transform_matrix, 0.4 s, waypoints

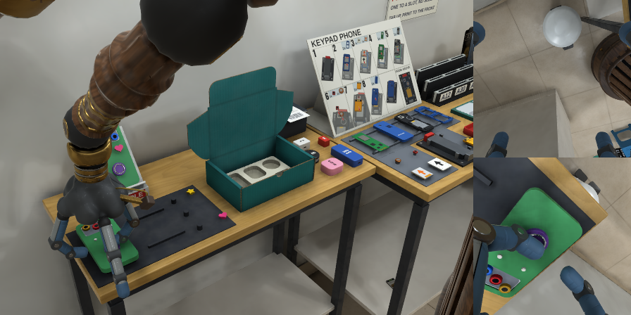R 612 11 887, 5 8 -100, 46 88 10, 35, tips 0 -26 160, 146 0 158, 0 29 163, -146 0 158. L 729 242 1123, 0 0 -100, 0 -100 0, 195, tips 0 110 179, 110 0 179, 0 -110 179, -110 0 179. Camera 3 489 1552, 43 -73 -52, -86 -50 0
right matrix: -0.889 0.455 0.050 0.612 0.458 0.885 0.085 0.011 -0.006 0.098 -0.995 0.887; gripper: 0.035; thumb: 0.000 -0.026 0.160; index: 0.146 0.000 0.158; middle: 0.000 0.029 0.163; ring: -0.146 0.000 0.158
left matrix: 1.000 0.001 -0.001 0.729 0.001 -1.000 0.000 0.242 -0.001 0.000 -1.000 1.123; gripper: 0.195; thumb: 0.000 0.110 0.179; index: 0.110 0.000 0.179; middle: 0.000 -0.110 0.179; ring: -0.110 0.000 0.179

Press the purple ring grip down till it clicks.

right matrix: -0.888 0.456 0.050 0.611 0.459 0.883 0.093 0.011 -0.001 0.105 -0.994 0.868; gripper: 0.040; thumb: 0.000 -0.032 0.166; index: 0.145 0.000 0.158
left matrix: 1.000 0.001 -0.003 0.729 0.001 -1.000 0.000 0.241 -0.003 0.000 -1.000 1.123
